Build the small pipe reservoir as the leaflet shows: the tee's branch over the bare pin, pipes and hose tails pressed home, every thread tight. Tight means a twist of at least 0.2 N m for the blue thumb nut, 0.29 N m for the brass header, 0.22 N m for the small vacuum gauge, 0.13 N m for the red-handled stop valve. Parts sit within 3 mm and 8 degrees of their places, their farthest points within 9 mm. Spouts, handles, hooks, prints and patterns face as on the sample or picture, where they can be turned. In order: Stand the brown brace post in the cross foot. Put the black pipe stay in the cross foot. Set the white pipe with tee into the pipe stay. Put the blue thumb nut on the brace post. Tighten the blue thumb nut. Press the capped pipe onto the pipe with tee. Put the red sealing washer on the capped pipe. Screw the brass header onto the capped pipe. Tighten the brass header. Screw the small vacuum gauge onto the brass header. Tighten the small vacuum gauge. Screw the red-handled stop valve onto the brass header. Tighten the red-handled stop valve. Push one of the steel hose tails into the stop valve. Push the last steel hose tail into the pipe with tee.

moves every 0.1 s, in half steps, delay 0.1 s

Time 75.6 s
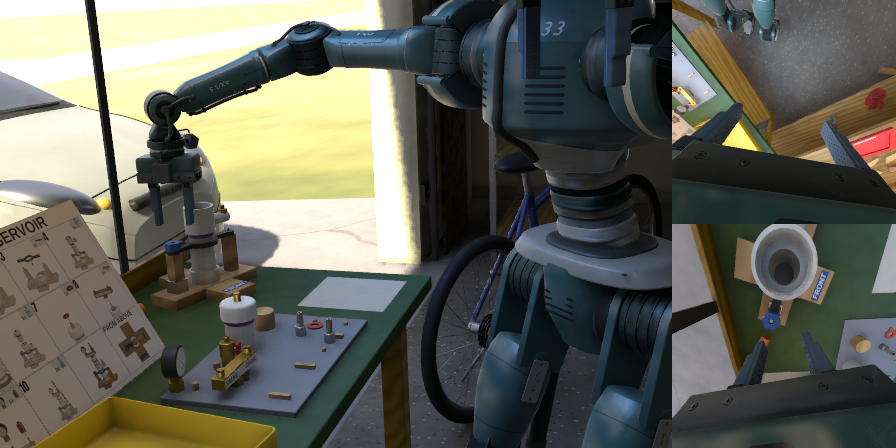C516 R420607640501600500599499487054e488530661 L559529472499600500548500412110e622506444

R556508398500488500500e498488496
R557510396498488499508e491490487
R558510397498490499500
R558510397498490499503
R558508397500488500500
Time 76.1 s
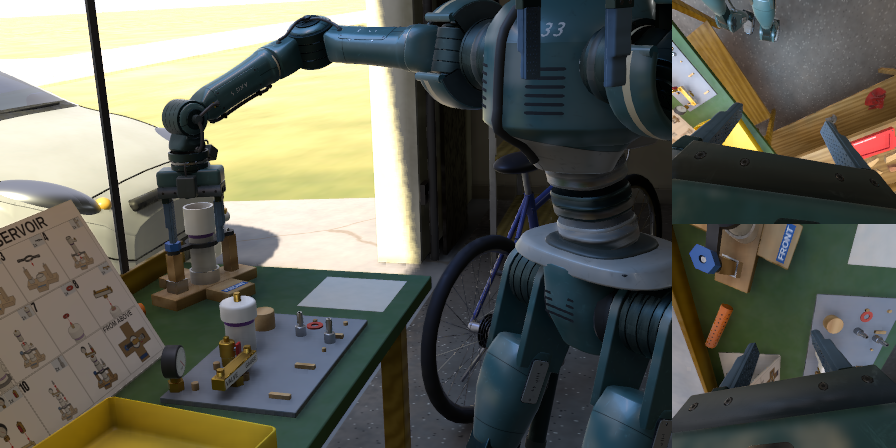C516 R434609614500600500600500496073e487527660 L559529472499600500548500412110e622506444

R557510399500488500504
R554508404498490499500
R551510412498492499500
R540518430498492499500
R528528452e483500463
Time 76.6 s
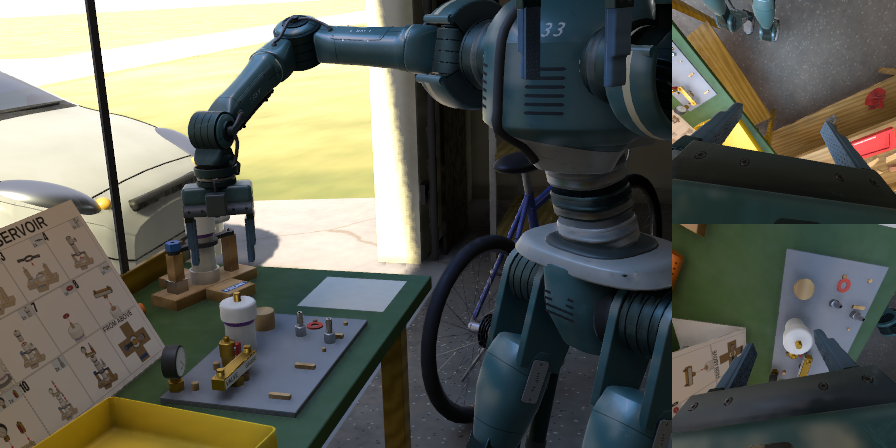C516 R448611589500600500600500506080e481527649 L559529472499600500548500412110e622506444

R514532474
R504528490
R500518500
R502506501500498500500
R500500500
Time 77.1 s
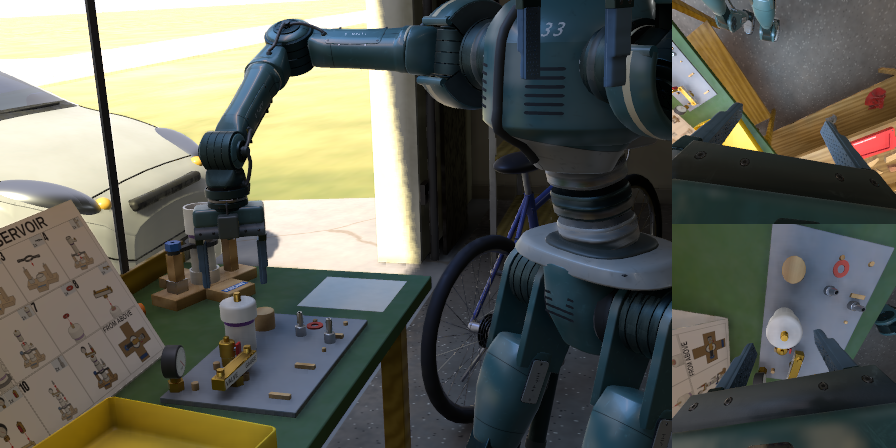C516 R452618582500600500600500508080e479528643 L559529472499600500548500412110e622506444

hold
hold
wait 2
R500520500
R500542500
R500554500502502501500
